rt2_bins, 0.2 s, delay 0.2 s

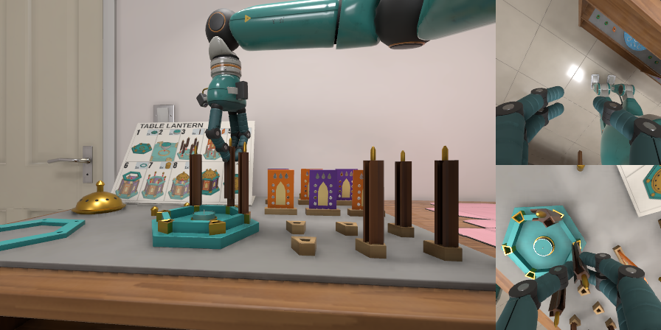R 591 -184 146, 6 -6 -100, 50 -86 8, 1, tips 0 -9 144, 12 9 146, -12 9 146. L 327 324 235, 0 0 -100, 0 -100 0, 35, tips 0 27 145, 12 -25 146, -12 -25 146. Base. Head -25 0. Camera 180 -37 123, 91 -42 0, -42 -91 0

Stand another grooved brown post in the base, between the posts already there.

0 128 128 124 128 128 128 254 128 128 128 128 128 128 128 128 128 128 128 128 128 128 128 183 128 128 128 128 128 128 128 128 128 128 128 128 128 128
